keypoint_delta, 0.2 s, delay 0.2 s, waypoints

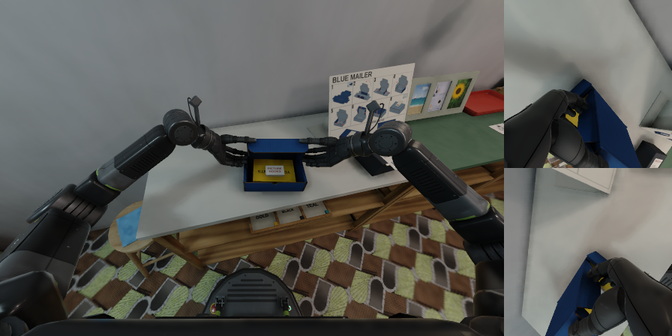R 173 390 402, -94 22 27, 31 89 35, 82, tips 15 0 126, 21 97 127, 4 97 125, -12 97 122, -28 97 106. L -14 393 401, 96 24 13, 27 -92 -29, 88, tips 15 5 125, 21 -98 125, 4 -98 125, -12 -99 122, -27 -97 106. Base. Head 0 48. Camera 1359, 0 78 63, 100 0 0

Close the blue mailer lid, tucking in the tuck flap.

R500506494501503499497492503t499502500i500502500m500499501r500498500l500499501 L500504495499505496503493506t500500500i500500500m500500500r500500500l500499500 B500500500 E500500
